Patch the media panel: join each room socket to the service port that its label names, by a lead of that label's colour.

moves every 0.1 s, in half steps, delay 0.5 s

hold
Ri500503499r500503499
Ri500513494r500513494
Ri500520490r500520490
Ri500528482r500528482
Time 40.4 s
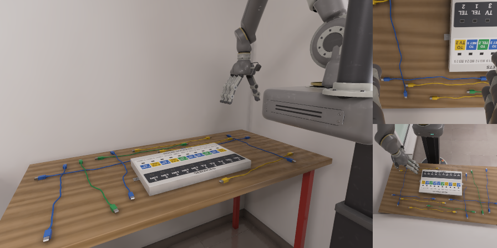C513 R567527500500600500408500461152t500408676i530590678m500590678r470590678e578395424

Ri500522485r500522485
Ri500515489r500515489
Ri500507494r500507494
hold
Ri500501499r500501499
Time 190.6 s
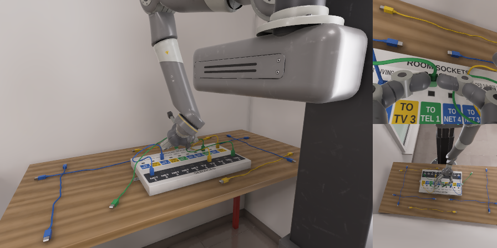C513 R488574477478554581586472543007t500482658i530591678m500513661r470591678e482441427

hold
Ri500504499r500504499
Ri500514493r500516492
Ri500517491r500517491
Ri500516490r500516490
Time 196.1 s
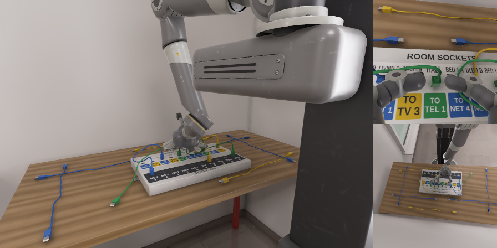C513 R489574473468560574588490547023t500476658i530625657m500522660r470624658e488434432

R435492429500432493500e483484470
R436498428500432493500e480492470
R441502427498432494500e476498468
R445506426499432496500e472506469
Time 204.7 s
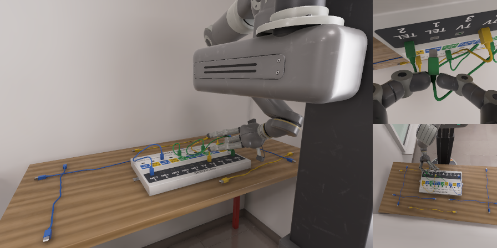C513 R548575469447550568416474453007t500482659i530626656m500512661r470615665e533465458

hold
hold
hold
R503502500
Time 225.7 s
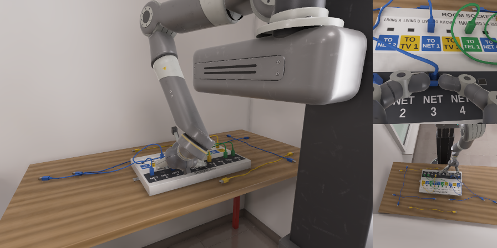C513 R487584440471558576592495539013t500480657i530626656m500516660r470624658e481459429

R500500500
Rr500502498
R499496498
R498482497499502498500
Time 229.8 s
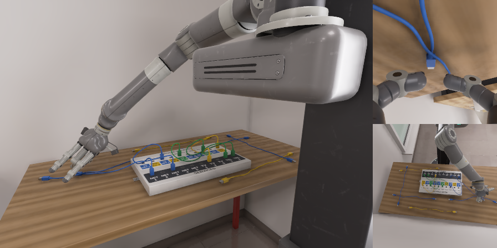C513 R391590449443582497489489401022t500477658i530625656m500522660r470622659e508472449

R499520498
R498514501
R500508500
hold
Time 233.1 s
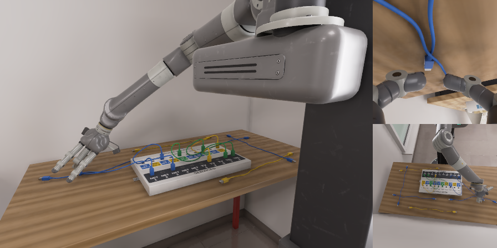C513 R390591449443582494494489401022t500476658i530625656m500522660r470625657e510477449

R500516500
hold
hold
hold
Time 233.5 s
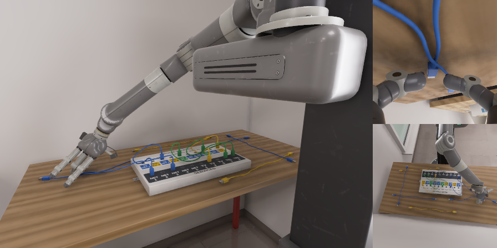C513 R388596450443582494493488401022t500476658i530625656m500522660r470625657e508483447

R502504499t500499501
Rt500503501m500495500
R500500500
R500498500t500504501
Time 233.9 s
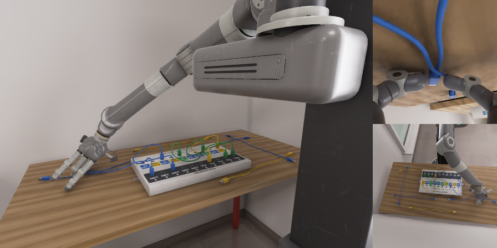C513 R388598450443582495493489401022t500477657i530625656m500522660r470625657e508484446

Rt500504500m500495500
Rt500499500m500495500
Rm500495500
R500500500t500500499m500498499
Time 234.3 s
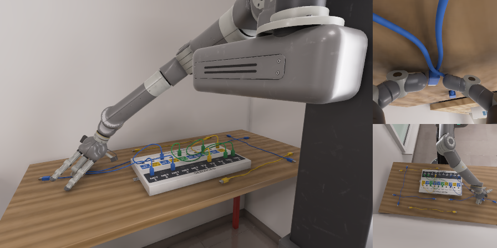C513 R388598450443582495493489401016t500479658i530625656m500518660r470625657e508484447

Rt500509496i500496504m500488493r500496503
Rt500515493i500493506m500480487r500493506
Rt500511495i500493506m500484491r500493506
Rt500511494i500492506m500483490r500492506
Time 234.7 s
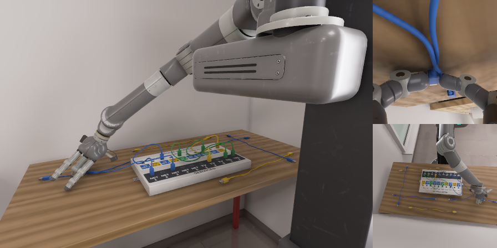C513 R388598450443582494493489401013t500479658i530625656m500515661r470625657e508484447

Rt500511494i500492506m500482490r500492506
Rt500513493i500492506m500480488r500492506
Rt500515492i500492506m500477486r500492505
Rt500517491i500492505m500474483r500492505
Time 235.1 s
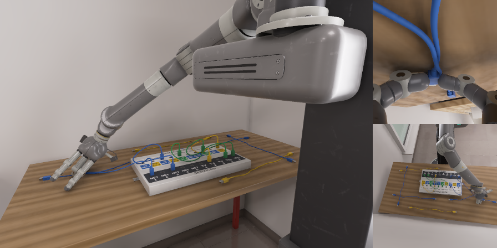C513 R388598450443582494493488401009t500481658i530619661m500514660r470620661e508484447

Rt500518489i500492505m500472481r500492505
Rt500518489i500492505r500492505
Rt500518489i500492505m500471480r500492504
R500488503i500492505r500495502
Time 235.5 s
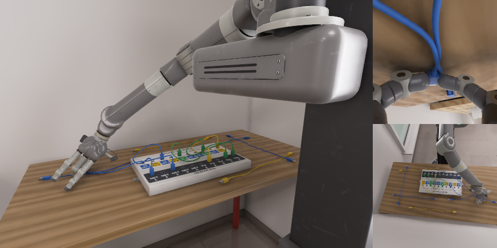C513 R388597450443582494493488401009t500482658i530615665m500514660r470610668e508484447

R500468503r500497501
R505436504507496500500i500492505r500496501
R516404501511490494500i500492505
R532388503519482489500i500492504
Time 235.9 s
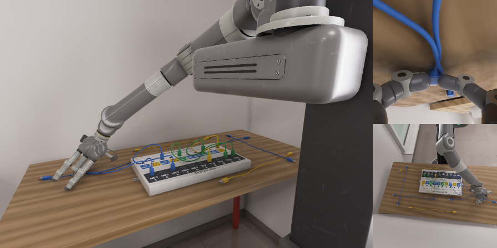C513 R388597450443582493493487401008t500482658i530612666m500514660r470599675e508484447

R554392505529472481500i500493503e521378512
R573408511535462477500
R589426516538458474500i500497501
R600446521537456473500
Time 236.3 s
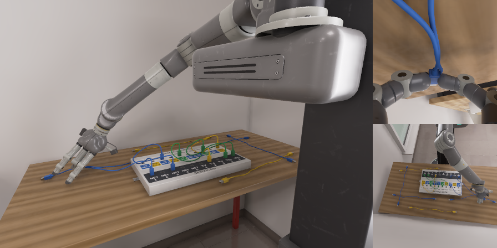C513 R390584451444583496496492400008t500482658i530603672m500514660r470595676e509470450

R604458523537454473500e539422496
R609470526537452473500e541432495
R616478529536452471500e541436492
R619484529536452471500e539440489
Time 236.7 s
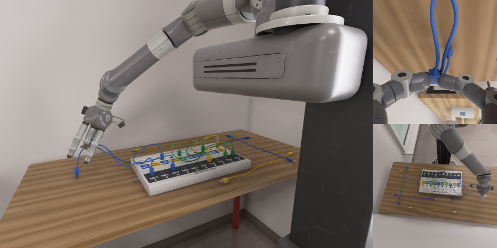C513 R405564453457590505522516404008t500482658i530596675m500513660r470594676e515444451

R618490532536454471500e539446489
R618494535534454472500e537454490
R618498535534454472500e538460491
R619502536536454471500e537470493
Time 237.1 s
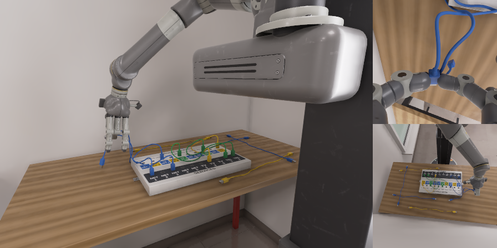C513 R432557460473594521562533429008t500482658i530595676m500513660r470594676e524428450

R618506535536454471500e538482497
R615510537536456471500e537494503
R610514538536458471500e536506508
R607520538537458470500e534522515
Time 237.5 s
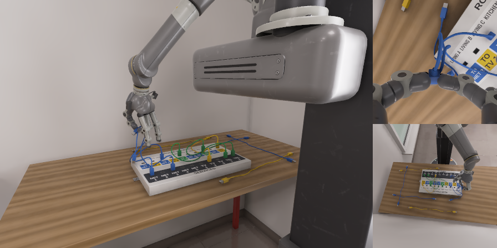C513 R455555467481591535586533461008t500482658i530595676m500513660r470594676e533418448

R605526537540458470500
R593536535540460470500
R584546533540462470500
R565558527540468473500
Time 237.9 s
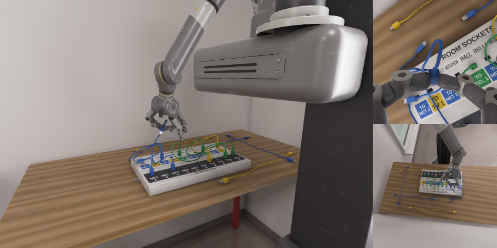C513 R483558476484581556599515505008t500482658i530595676m500513660r470594676e542416448

R544564519535476477500
R526558511524484485500
R510542503514490492500
R504522499508496497500
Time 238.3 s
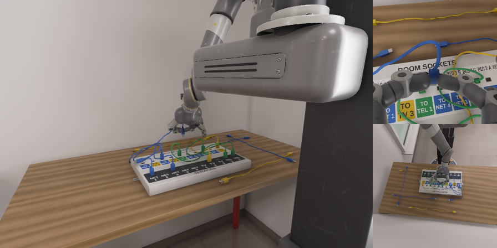C513 R501565483482568571594491533008t500482658i530595676m500513660r470594676e548427454

hold
hold
hold
hold
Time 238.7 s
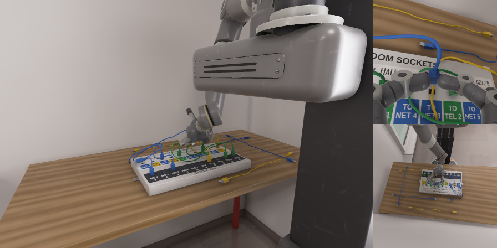C513 R508577486478556580586472543008t500482658i530595676m500513660r470594676e547445459

hold
Ri500511495r500510495
Ri500517491r500517491
Ri500517490r500517491
Ri500516489r500516490
Ri500515488r500514490
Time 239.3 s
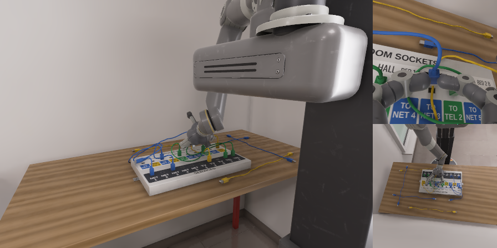C513 R508577486478555580586472543008t500482658i530595676m500513660r470594676e547447459

Ri500512491r500513490
Ri500508493r500510492
hold
hold
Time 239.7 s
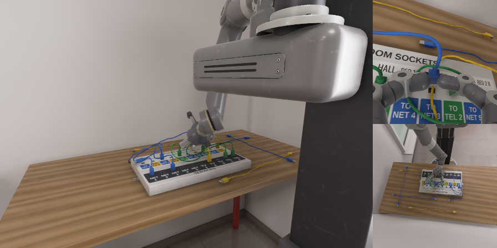C513 R508577486478555580586472543008t500482658i530613666m500513660r470612667e547447459

R520504497498504511500
R541508495498506521500
R534512495500504517500
R513516498499500508500
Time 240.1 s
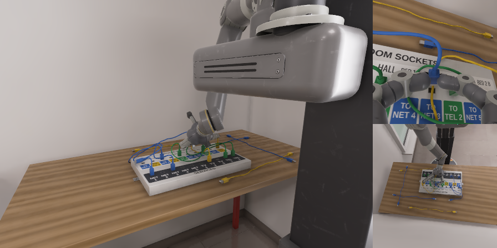C513 R508577486478555580586472543008t500482658i530622659m500513660r470626655e547447459

R502518503497500510500
R506516508495500516500
R509514506
R505512504498500504500
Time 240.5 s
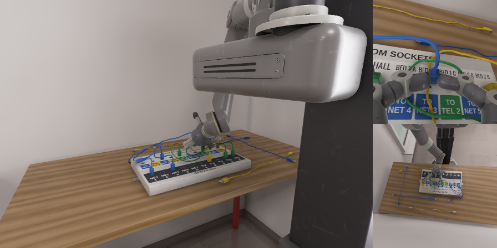C513 R514578486475553581590481540008t500482658i530621660m500513660r470627655e555450459

R500508503
R498504501
R497500500
R492500499
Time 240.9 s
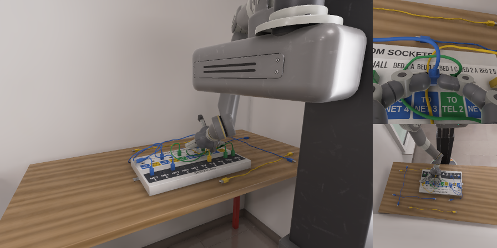C513 R515582487470553579591490541008t500482658i530621661m500513660r470626655e559453459

R486500498
R486500498
R486500498
R486500498
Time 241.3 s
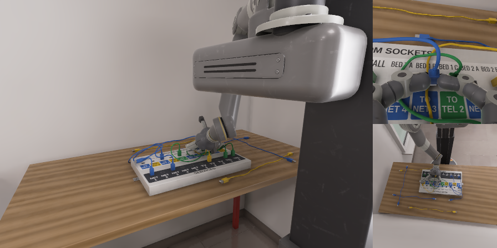C513 R514583487470554579591490541008t500482658i530621661m500513660r470626655e559454460

hold
hold
R503500498
R505500494502500499500
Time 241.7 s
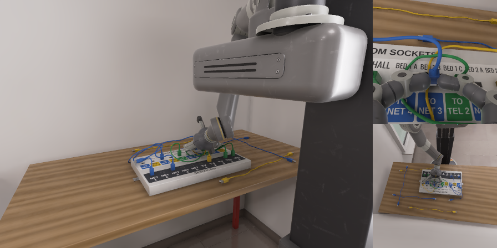C513 R512583486470554579591490541008t500482658i530621661m500513660r470626655e557455460

R503500498504500492500
R501500504507500482500
R495500504509500476500
R493500498510500473500
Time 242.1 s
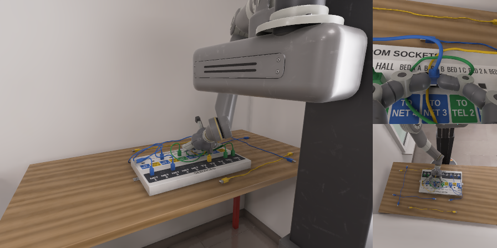C513 R511583486470553579591490541008t500482658i530621661m500513660r470626655e557455460

R492502496506500481500
R496504498
R500504500499502506500
R500504500497500510500
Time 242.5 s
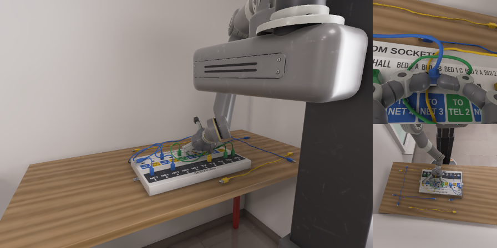C513 R511583486477553582588475540008t500482658i530621661m500513660r470626655e553456460

R500502500
hold
hold
hold
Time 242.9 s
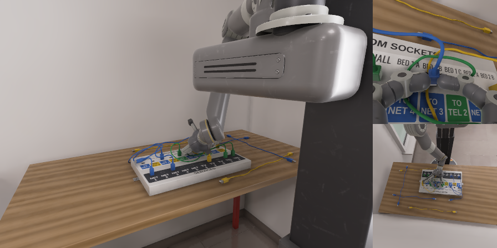C513 R510584486480553583587472539008t500482658i530621661m500513660r470626655e550458460

hold
hold
R503500500495500514500
R507502502490500527500
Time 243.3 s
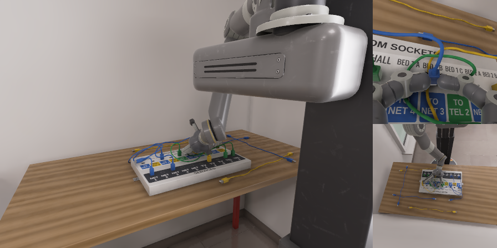C513 R510584486479553582588473540008t500482658i530621661m500513660r470626655e551457460

R510504503490500530500
R510506503491500524500
R507506502494500515500
hold
R502502499
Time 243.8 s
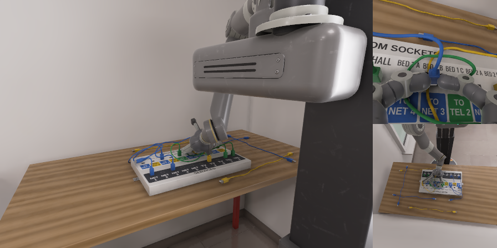C513 R511584486472553580590486541008t500482658i530621661m500513660r470626655e555457460

Re496504501
hold
hold
R500504500
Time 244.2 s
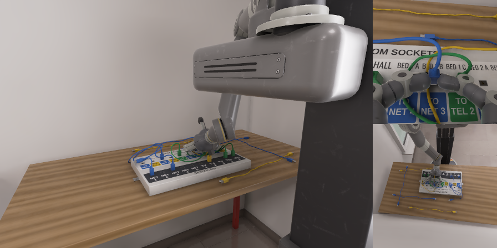C513 R512585487467554578591496541008t500482658i530621661m500513660r470626655e560456460

R500506500503500500500
R498508501503500498500
R498510501504500495500
R500510503
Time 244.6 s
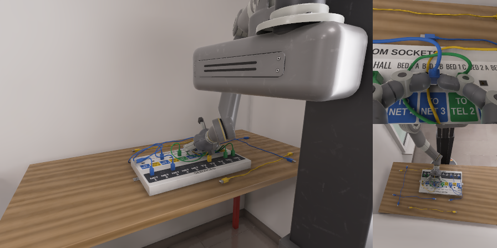C513 R512585487467554578591496541008t500482658i530621661m500513660r470626655e559456460

R500508503
hold
hold
R500504500t500494500i500505496m500508500r500498502
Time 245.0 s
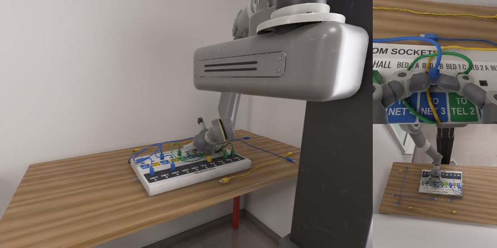C513 R512585487469554578591492541008t500482658i530621661m500513660r470626655e558456460

R500502497t500493500m500510500
R500500497t500493500m500511500r500497502
Rm500507500
Rt500499500m500501500
R503500500t500501500m500498500r500501499
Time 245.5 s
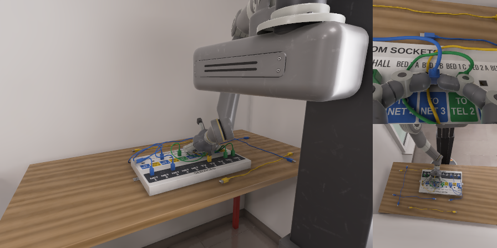C513 R512585487469554578591492541008t500482658i530621660m500513660r470626656e558456460

R502492503498502501500m500497500
R501484504495504504500r500502499
R500478507495504504500
R500478507494502502500r500501499
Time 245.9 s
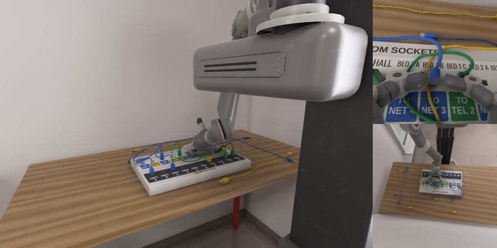C513 R511585486469554578591493541024t500476658i530625657m500523660r470623658e558456460

hold
R498496501
Rr500503497
hold
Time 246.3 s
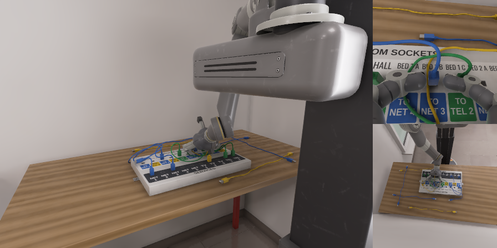C513 R512582487470556577592496539020t500477658i530625657m500521660r470625657e559452459

Rt500504500m500496500r500504497
R498500501t500505500m500495500
R497502502
R497502502t500504500m500495500
